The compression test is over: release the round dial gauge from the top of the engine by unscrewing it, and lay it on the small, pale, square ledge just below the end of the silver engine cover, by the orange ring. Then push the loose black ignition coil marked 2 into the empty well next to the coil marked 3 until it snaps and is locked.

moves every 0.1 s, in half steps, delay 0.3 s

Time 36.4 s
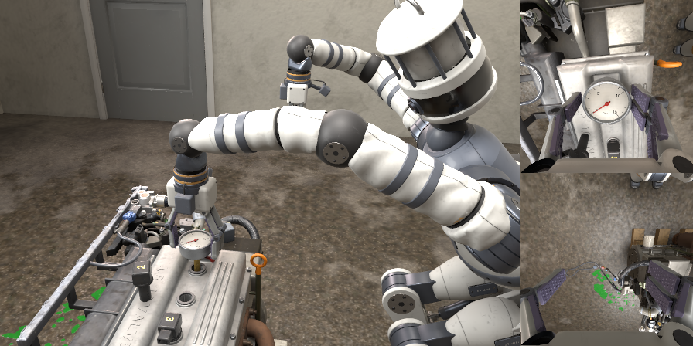C528 R524612526500600500487500401120e580574559 L467631423499600500594501467079e530563400

L500500500500626500500
L500500500500628500500
L500500500500628500500
L500500500498626500500e489514483
L500500500498626500500
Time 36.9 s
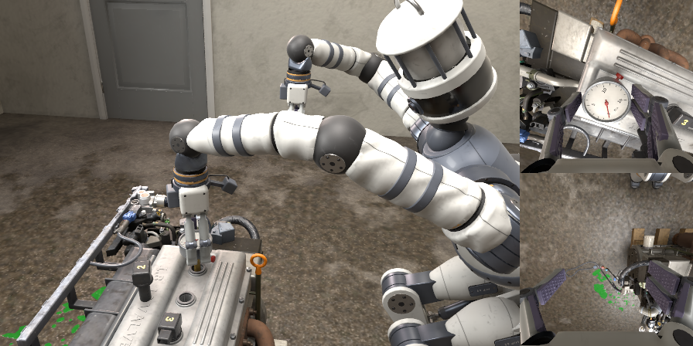C528 R524612526500600500487500401120e580574558 L467631423499600500516500401079e529564396

L500502500500626500500
L500500500500626500500
L500502500500626500500
L500500500498628500500
L500500500498626500500
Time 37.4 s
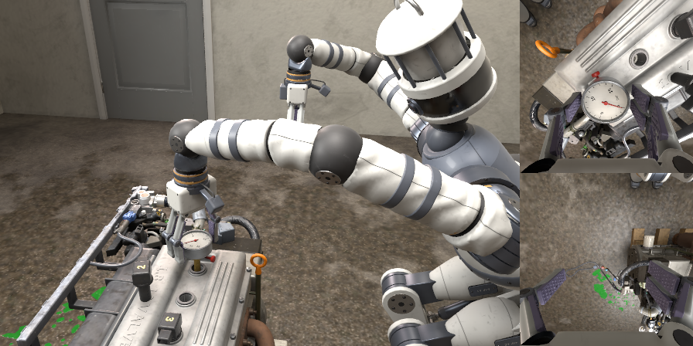C528 R524612526500600500487500401120e580574558 L467631423499600500414500448079e527567392

L500500500500624500500
L500500500500626500500
L500500500500626500500
L500500500498626500500
L500500500498626500500
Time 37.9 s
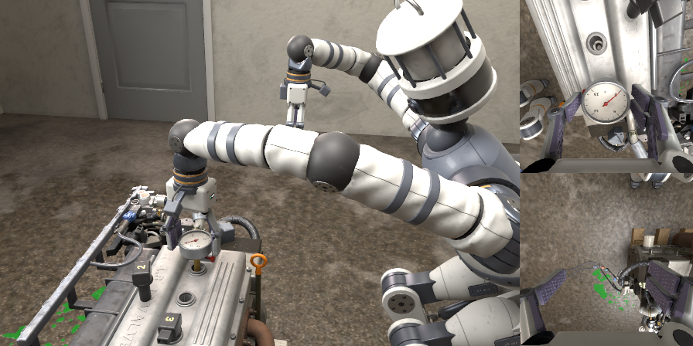C528 R524612526500600500487500401120e580574558 L467631423500600500409500542079e526569390

L500500500500626500500e497512488
L500500500500618500477
L500502500500580500500
hold
hold
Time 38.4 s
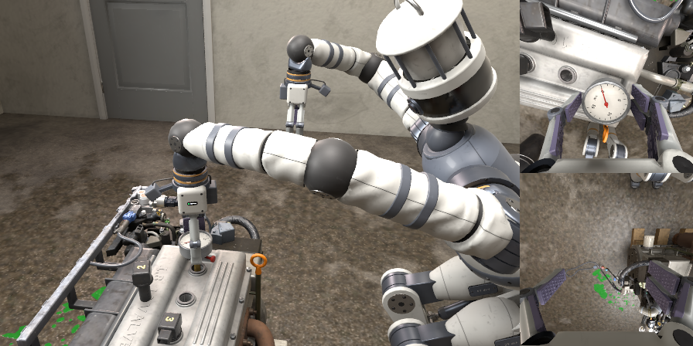C528 R524612526500600500487500401120e580574558 L467631423500600500494500600079e525571389

hold
hold
L500500500
hold
hold
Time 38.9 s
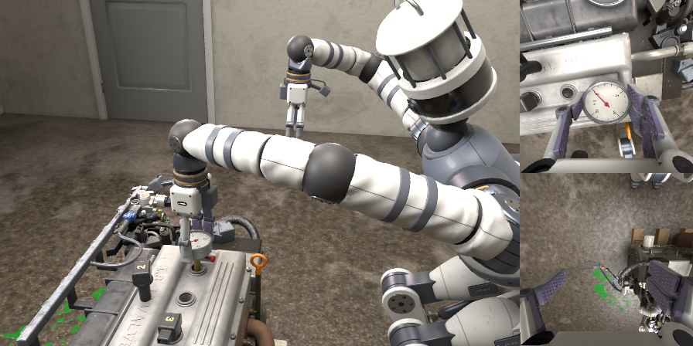C528 R524612526500600500487500401120e580574558 L467631423500600500528500596066e525572388

L500500500500452500500
L500500500500404500500
L500500500500376500500
L500500500502374500500
L500500500502374500500e502494500
L500500500502372500500
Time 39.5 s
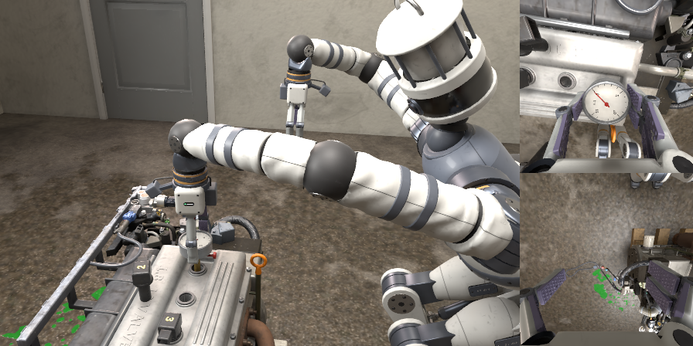C528 R524612526500600500487500401120e580574558 L467631423500600500488500599065e525571389

L500500502502374502500
L500500502500374502500
L498500502500374502500
L498500502500374502500
L498500502500374502500
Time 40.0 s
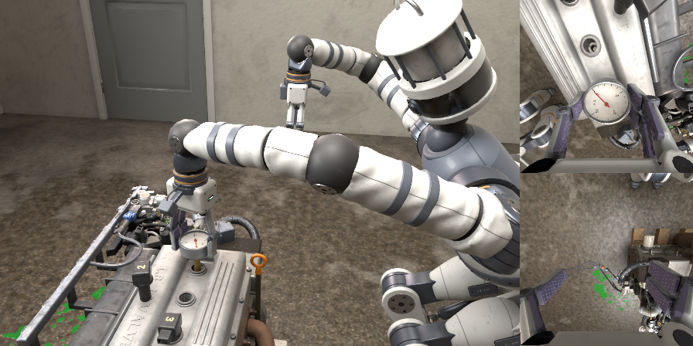C528 R524612526500600500487500401120e580575558 L467631423500600500407500537065e526569390

L498500502500374502500
L498500502500374502500e505492507
L498500500500374502500
L498500500500372502500
L498500500500374500500
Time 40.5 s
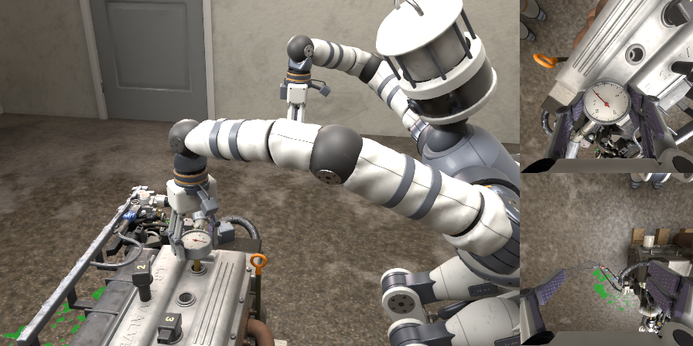C528 R524612526500600500487500401120e580575558 L468631423500600500423500436065e527566393

L498500500500374500500
L498500500500374500500
L498500500500372500500
L498500500500372500500
L498500498500374500500
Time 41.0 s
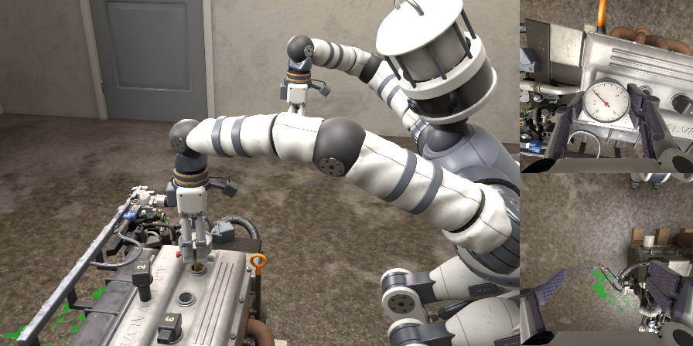C528 R524612526500600500487500401120e580574558 L468631423500600500520500402065e529564396

L498500498500374500500
L498500498500374500500e503498510
L498500498500374500500
L498500498500372500500
L500500498500380500513
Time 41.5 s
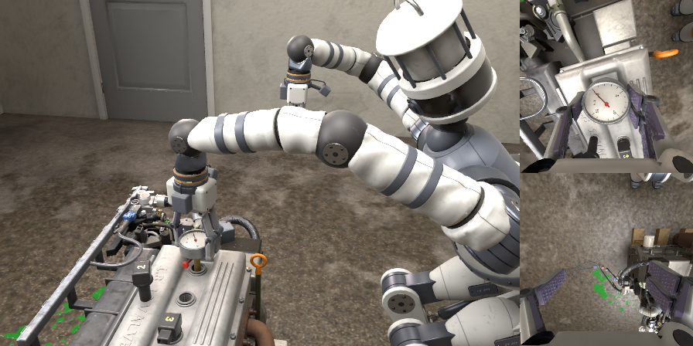C528 R524612526500600500487500401120e580574558 L467631423500600500598500481065e530563401

L500500498500424500500
L500500498500478500500
L500500498500544500500
L500500500500594500500
L500500500498622500500
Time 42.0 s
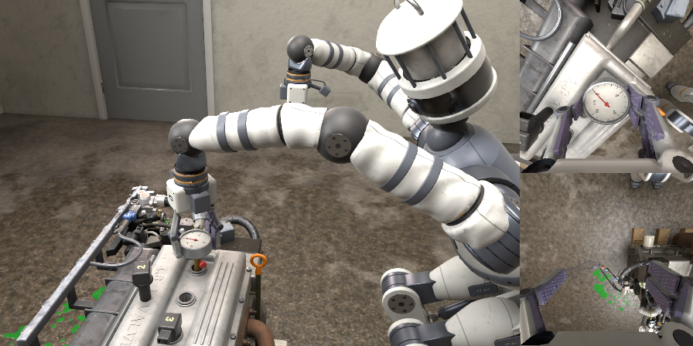C528 R524612526500600500487500401120e580574558 L467631423500600500584500555065e531563403

L500500500498626500500
L500500500500624500500
L500500500500626500500
L500500500500626500500e492506477
L500500500500626500500
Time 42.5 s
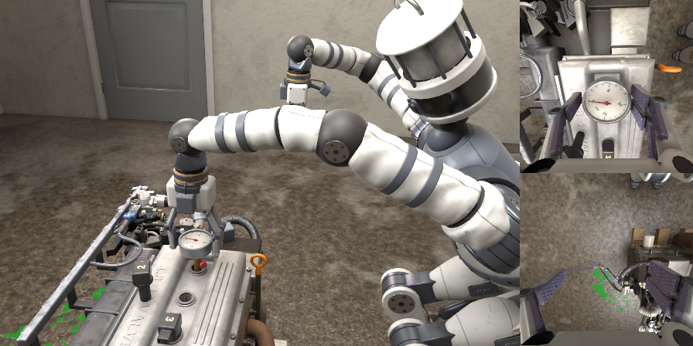C528 R524612526500600500487500401120e580574558 L467631423500600500597500475079e530563401

L500502500500624500500
L500500500500626500500
L500500502500626500500
L500500500500626500500
L500500500498624500500
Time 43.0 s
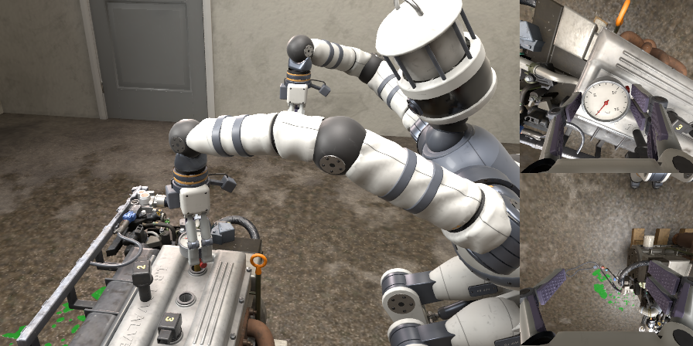C528 R524612526500600500487500401120e580575558 L467631423499600500525500403079e529564396

L500500500498624500500
L500500500500626500500
L500500500500626500500
L502500500500626500500
L500500500498626500500e493514485
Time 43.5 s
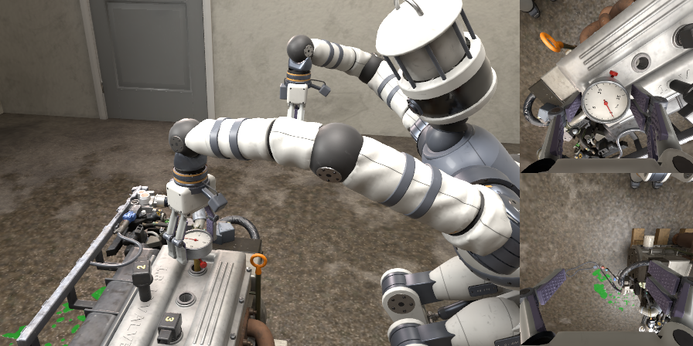C528 R524612526500600500487500401120e580575558 L467631423499600500427500432079e528566394

L500502500498626500500
L500500500500624500500
L500500500500624500500
L500500500500626500500
L500500500500626500500
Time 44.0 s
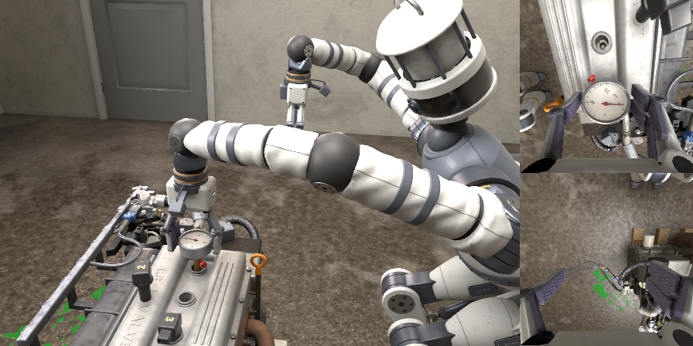C528 R524612526500600500487500401120e580574558 L467631423500600500405500531079e526568390

L500500500500624500500
L500500500500626502500
L500502500500618502478
L500500500498578500500
L500500500498534500500
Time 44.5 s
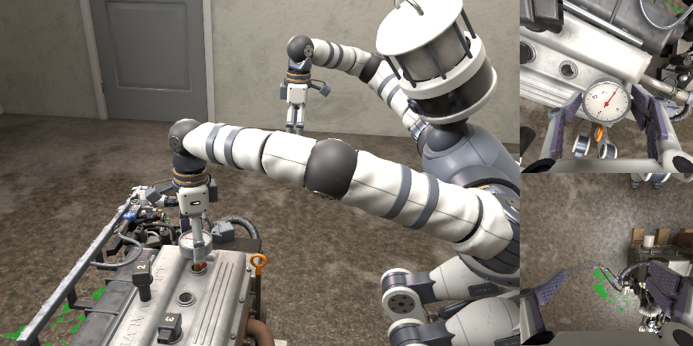C528 R524612526500600500487500401120e580574558 L467631423500600500492500600079e525570388

hold
hold
hold
hold
L500500500500500500490
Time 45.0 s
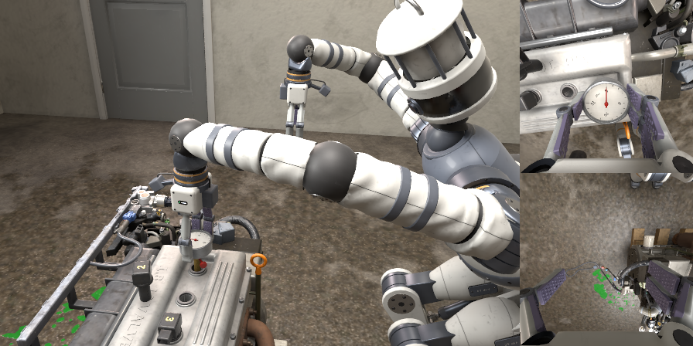C528 R524612526500600500487500401120e580574558 L467631423499600500527500596064e525571388

hold
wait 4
L500500500500452500500
L500500500500404500500e502498502
L500500500502376500500
L500500500502376500500
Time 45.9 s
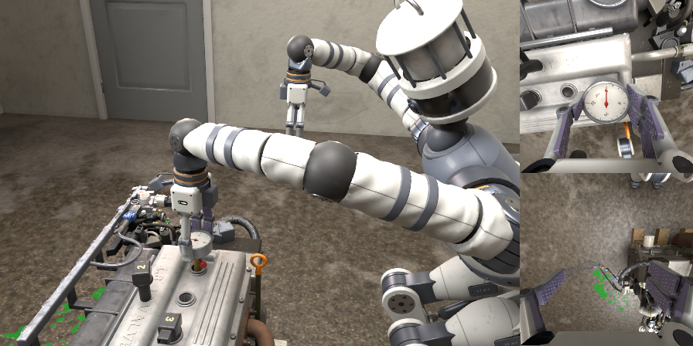C528 R524612526500600500487500401120e580574558 L467631423499600500527500596064e525571388

L500500500502374500500
L500500500502374500500
L500500500502374500500
L500500500502374502500
L500500500500374502500e504492502
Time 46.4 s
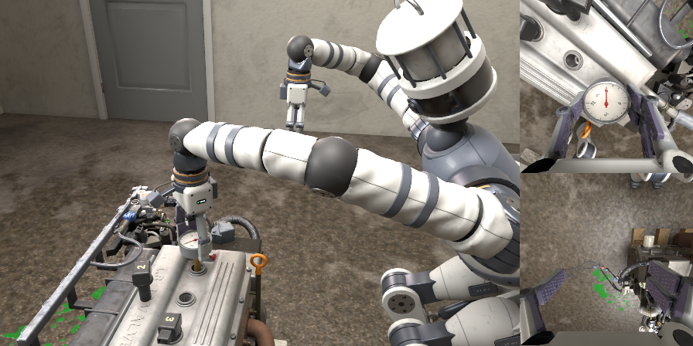C528 R524612526500600500487500401120e580574558 L467631423500600500438500579064e526569390

L500500500500376502500
L498500500500374502500
L498500500500374502500
L498500500500374502500
L498500500500374502500
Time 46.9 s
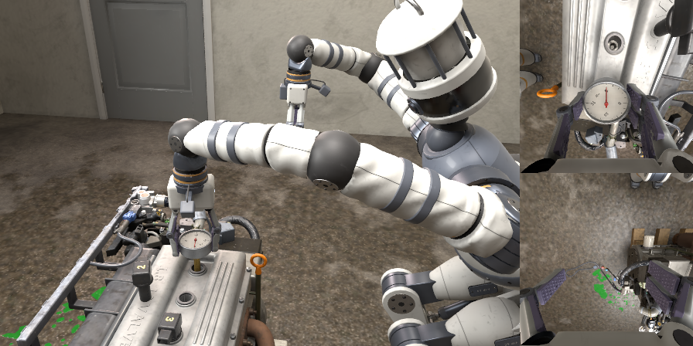C528 R524612526500600500487500401120e580574558 L467631423500600500403500474064e527567392

L498500500500374502500
L498500500500374500500
L498500500500374500500
L498500500500372500500
L498500500500374500500
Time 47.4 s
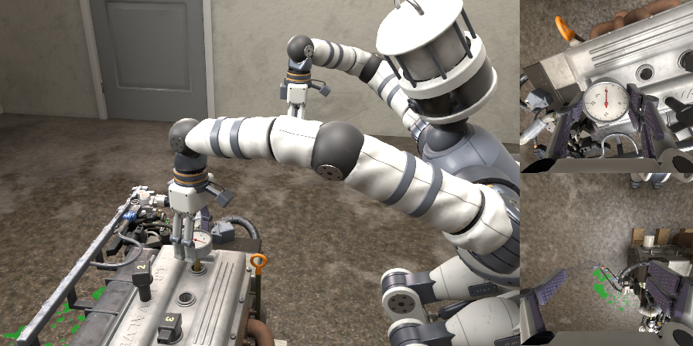C528 R524612526500600500487500401120e580574558 L467631423500600500467500406064e528565394

L498500500500374500500e503498510
L498500500500374500500
L498500500500374500500
L498500500500374500500
L498500500500374500500
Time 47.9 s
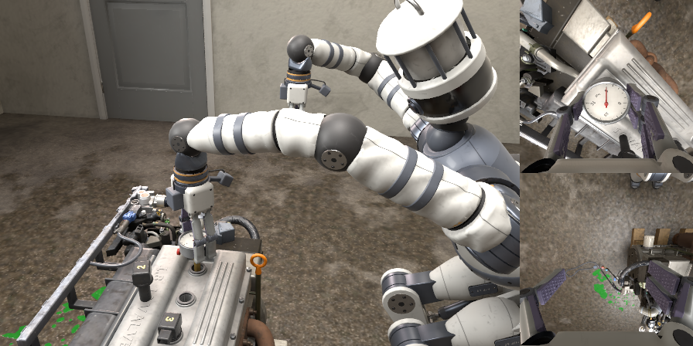C528 R524612526500600500487500401120e580574558 L467631423500600500566500425064e530563398

L498500500500374500500
L498500498500384500515
L498500498500424500500
L498500498500476500500
L500502500500544500500
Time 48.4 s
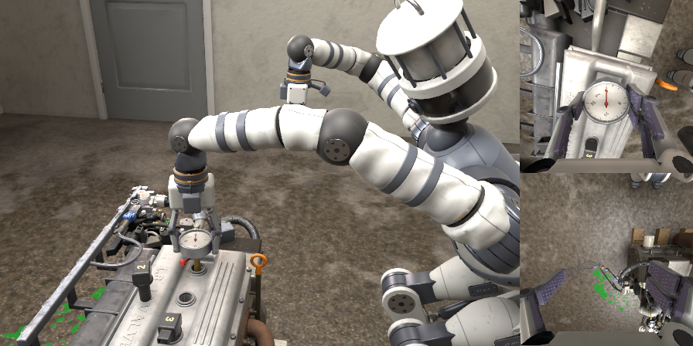C528 R524612526500600500487500401120e580574558 L467631423500600500597500522064e531563402

L502502502500594500500
L502500500500620500500
L500500500500624500500
L500500500498624500500e492506477
L500500500498624500500
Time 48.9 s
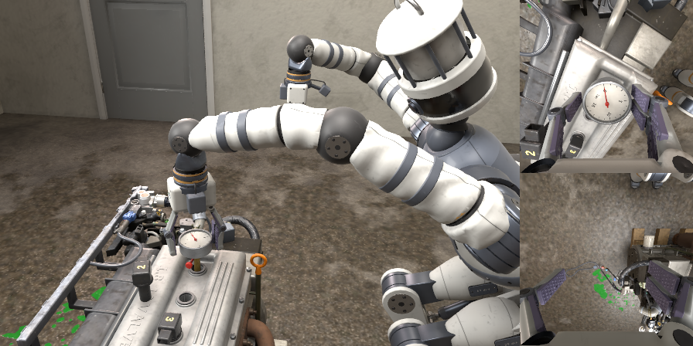C528 R524612526500600500487500401120e580574558 L467631423499600500597500526079e531563402

L500500500500624500500
L500500500500626500500
L500500500500624500500
L500500500500624500500
L500500500500624500500
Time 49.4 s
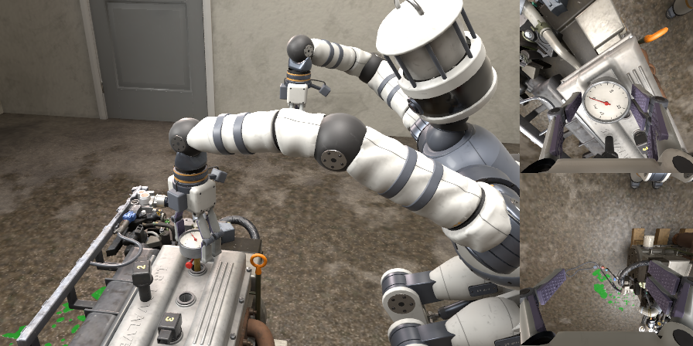C528 R524612526500600500487500401120e580574559 L467631423499600500570500429079e529564398

L500500500498624500500
L500500500498624500500
L500500500500624500500
L500500498500624500500
L500500500500626500500
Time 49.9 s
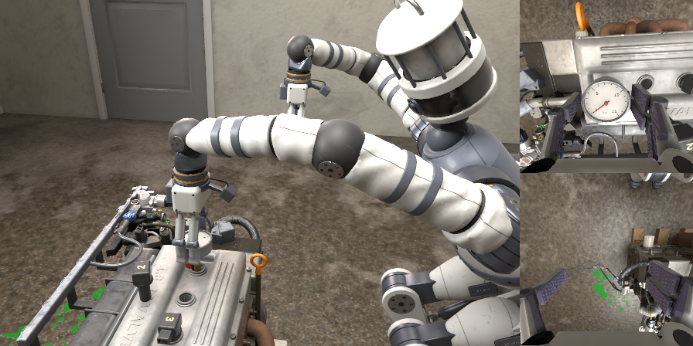C528 R524612526500600500487500401120e580574559 L467631423499600500472500404079e528565394

L500500500498624500500
L500500500498624500500e493514487
L500502500500624500500
L500502500500624500500
L500500500500624500500
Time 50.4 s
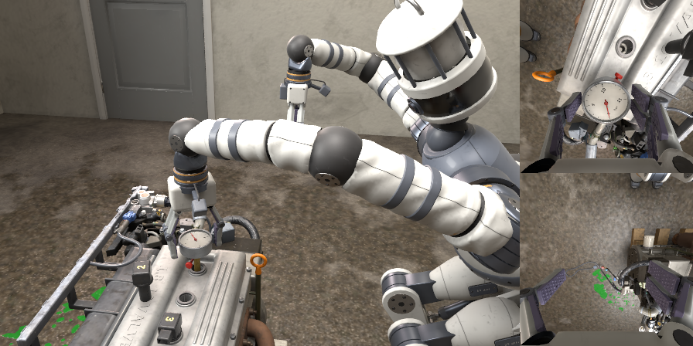C528 R524612526500600500487500401120e580574559 L467630423500600500403500478079e527567392

L500500500500624500500
L500500500500624500500
L498500500500624502500
L500500500498624502500
L500500500498618500477
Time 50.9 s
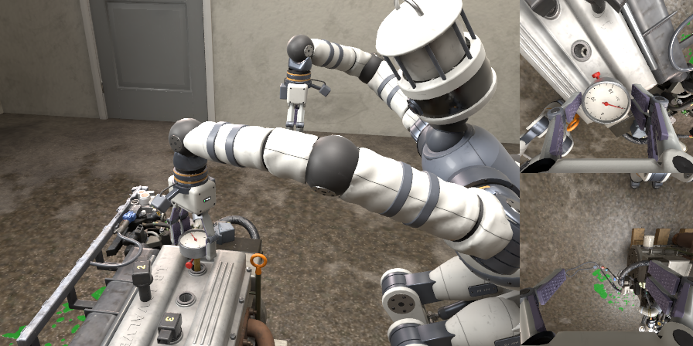C528 R524612526500600500487500401120e580575558 L467631423500600500432500574079e526569389

L500500500500578500500
L500500500500534500500
hold
hold
hold
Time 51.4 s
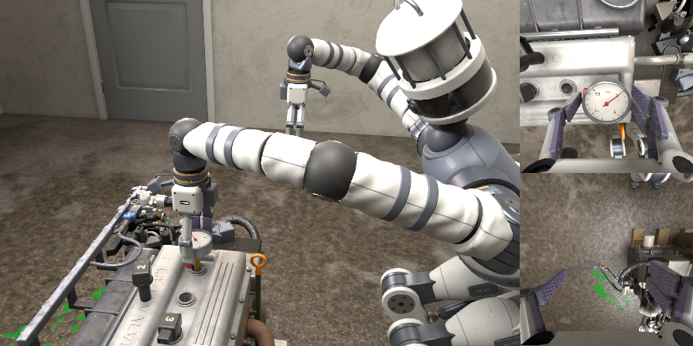C528 R524612526500600500487500401120e580575558 L467631423500600500521500598079e525571388

hold
hold
hold
hold
hold
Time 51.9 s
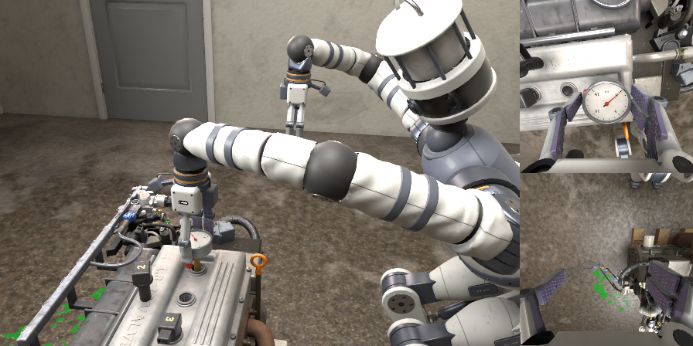C528 R524612526500600500487500401120e580575558 L467631423499600500524500597066e525571388

hold
L500500500500454500500
L500500500500408500500e500500502
L500500500502380500500
L500500500502378500500
L500500502502378500500
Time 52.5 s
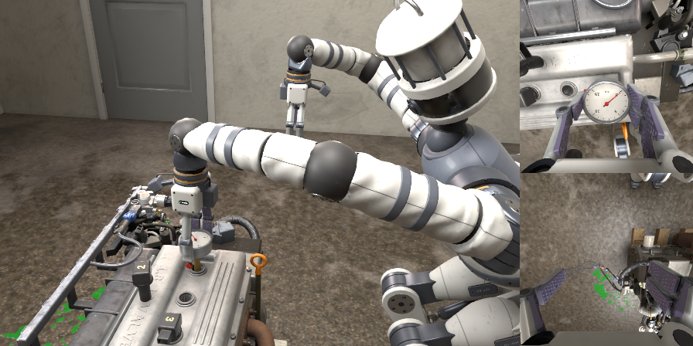C528 R524612526500600500487500401120e580575558 L467631423499600500515500599065e525571388

L500500502502378500500
L498500502502378500500
L498500502502376502500
L498500502502378502500
L498500500500376502500
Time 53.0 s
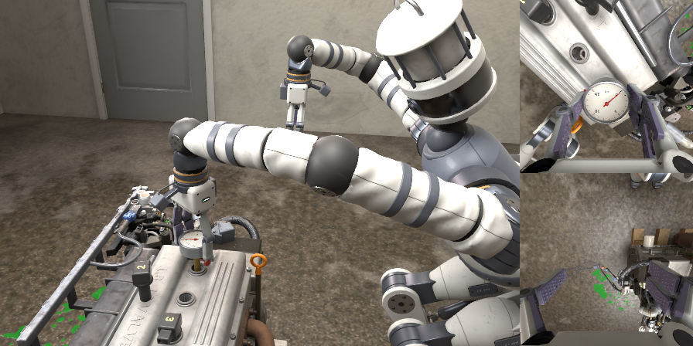C528 R524612526500600500487500401120e580575558 L467631423500600500423500564065e526569390

L498500500500378502500e503492506
L498500500500378502500
L498500500500378502500
L498500500500376502500
L498500500500376502500
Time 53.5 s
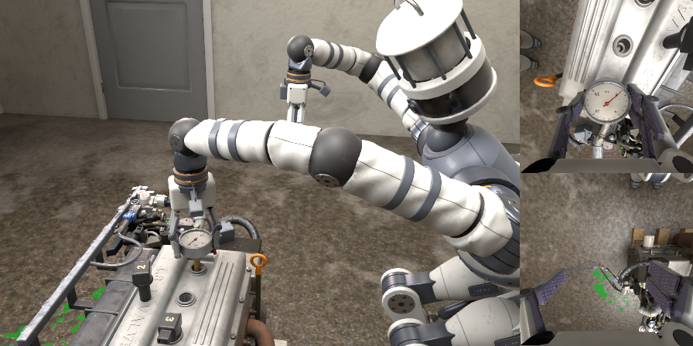C528 R524612526500600500487500401120e580574558 L468630423500600500406500466065e527567392

L498500500500378500500
L498500500500378500500
L498500500500378500500e505496508
L498500498500378500500
L498500498500378500500
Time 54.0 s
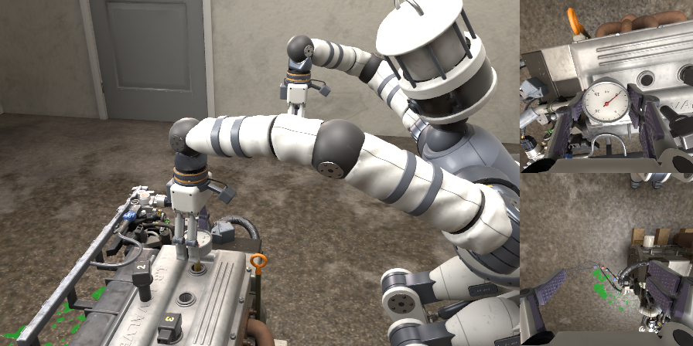C528 R524612526500600500487500401120e580574558 L467630423500600500482500402065e528565395

L498500498500378500500
L498500498500376500500
L498500498500378500500
L500500498500376500500
L500500498500378500500
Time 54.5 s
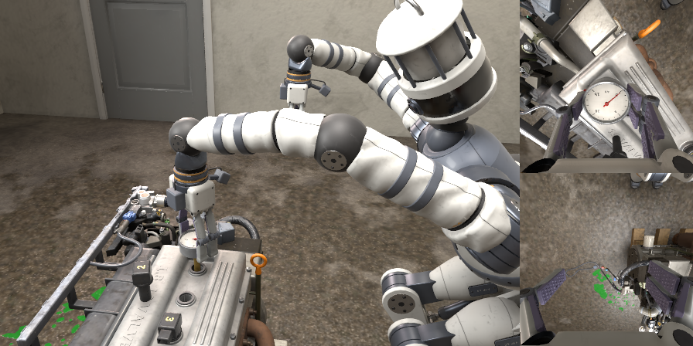C528 R524612526500600500487500401120e580574558 L467630423500600500576500435065e530564398

L500500500500384500514
L500500500500426500500
L500500500500478500500
L500500500500544500500
L500500500500592500500e494502481
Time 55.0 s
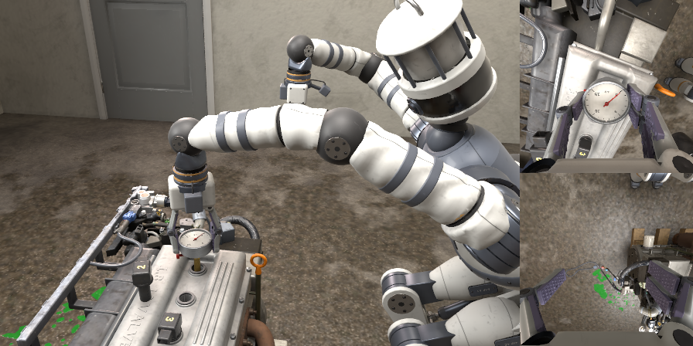C528 R524612526500600500487500401120e580574558 L467630423500600500595500531065e531563403

L500500500500618500500
L500500500500622500500
L500502500500622500500
L500502500500620500500
L500500500500622500500
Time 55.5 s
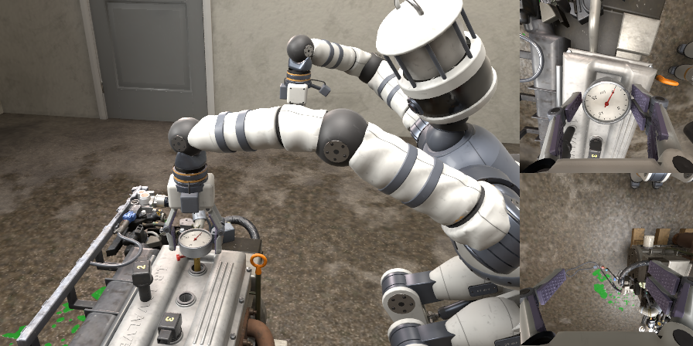C528 R524612526500600500487500401120e580574558 L467630423500600500600500495079e530563401

L500500500500622500500
L500500500500622500500
L500500500500622500500
L500500500500622500500e496508482
L500500500498620500500
